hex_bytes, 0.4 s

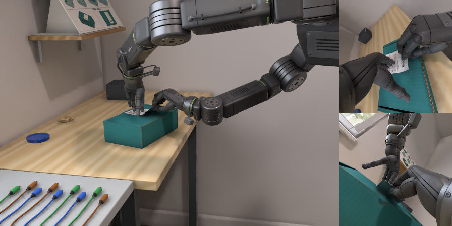R -58 342 1270, -76 50 41, -44 -86 24, 0, tips 13 34 104, 17 42 105, 3 43 103, -10 39 102, -23 41 92. L -108 348 1246, -1 99 -16, -2 -16 -99, 81, tips 13 11 103, 17 -89 104, 2 -92 105, -11 -90 102, -24 -87 86. Base. Camera 1221, -1 28 96, 100 3 0

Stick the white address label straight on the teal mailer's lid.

800800800800800800FFF80080080080080080080080080080080080080080080080480080580080080000080080080080080080080680C800800800800800800800800800800
